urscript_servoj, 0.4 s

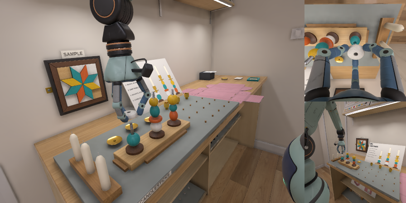R joints -26 22 109 -4 42 -31, 405 199 960, -1 0 -100, 50 87 -1, 41, tips 0 -27 146, 25 15 146, -25 15 146. Torso joints 287. Base. Camera 87 421 1109, 68 -67 -31, -72 -69 -9
servoj([-0.4462, 0.3901, 1.9070, -0.0758, 0.7412, -0.5470])
rq_move(181)
set_thumb([0.000, -0.027, 0.146])
set_index([0.025, 0.015, 0.146])
set_middle([-0.025, 0.015, 0.146])
set_torso([0.287])
set_base([0.000, 0.000, 0.0000])

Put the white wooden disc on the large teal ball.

servoj([-0.4437, 0.3962, 1.9139, -0.0751, 0.7247, -0.5490])
rq_move(207)
set_thumb([0.000, -0.022, 0.144])
set_index([0.019, 0.011, 0.144])
set_middle([-0.018, 0.011, 0.144])
